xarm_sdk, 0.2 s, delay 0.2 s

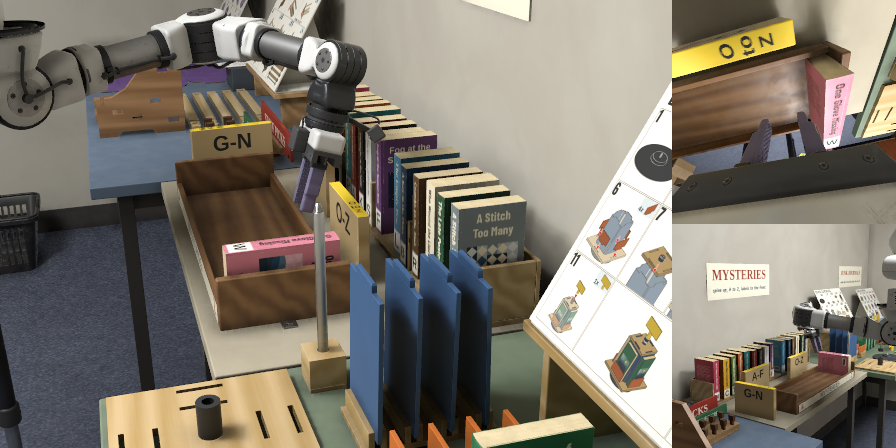R 669 -209 142, -31 -4 -95, -1 -100 4, 37. Base. Camera 355 -1510 630, 25 89 -37, 96 -28 -2
arm.set_servo_cartesian([669.0, -209.5, 142.0, 177.4, 17.7, -1.4])
arm.set_gripper_position(285)
base.move(0.0, 0.0, 0.0)

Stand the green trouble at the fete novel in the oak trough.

arm.set_servo_cartesian([695.9, -108.8, 143.5, 178.4, 1.1, -0.8])
base.move(-0.1, 0.1, 0.0)
